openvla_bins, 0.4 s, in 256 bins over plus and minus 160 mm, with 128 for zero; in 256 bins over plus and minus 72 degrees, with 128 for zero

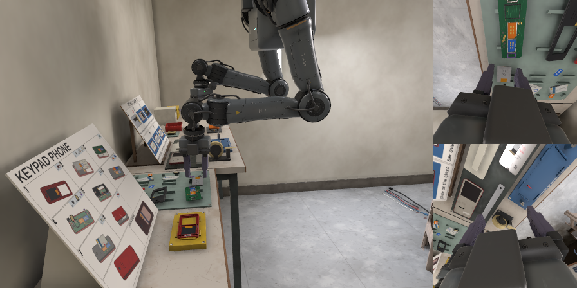R -59 -126 1527, 5 97 24, 68 -21 70, 94. L -65 95 1134, 3 95 30, -99 0 12, 46. Base. Camera 1213, -5 -97 -24

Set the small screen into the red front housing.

128 128 128 128 128 128 255 129 134 153 129 118 124 126 128 128 128
